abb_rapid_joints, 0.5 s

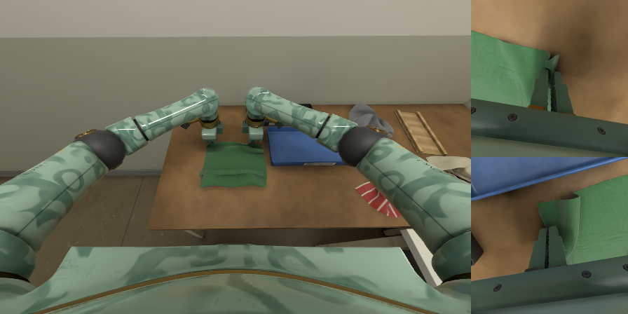R joints 69 13 -75 69 95 -107 -3, 534 -71 26, -1 -2 -100, -100 0 1, 2. L joints 67 16 -73 72 94 -107 -4, 533 92 22, 0 1 -100, 100 0 0, 6. Torso joints 325. Base. Head 0 58. Camera 141 0 546, 53 0 -85, 0 -100 0
T_ROB_R: MoveAbsJ [68.9,12.6,-74.9,69.0,95.1,-107.2,-2.7], vmax, fine, tool0;
T_ROB_R: g_MoveTo 1.8;
T_ROB_L: MoveAbsJ [67.3,16.1,-73.2,72.0,94.1,-107.3,-3.9], vmax, fine, tool0;
T_ROB_L: g_MoveTo 6.2;
Set_torso [324.8];
Set_base [0.0,0.0,0.0];
Set_head [0.1,58.0];

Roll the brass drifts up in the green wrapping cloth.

T_ROB_R: MoveAbsJ [74.3,17.0,-75.7,81.3,105.7,-116.0,9.3], vmax, fine, tool0;
T_ROB_R: g_MoveTo 3.7;
T_ROB_L: MoveAbsJ [71.4,21.1,-74.5,85.5,103.9,-115.3,8.4], vmax, fine, tool0;
T_ROB_L: g_MoveTo 5.5;
Set_base [0.0,0.1,0.0];
Set_head [0.2,58.0];
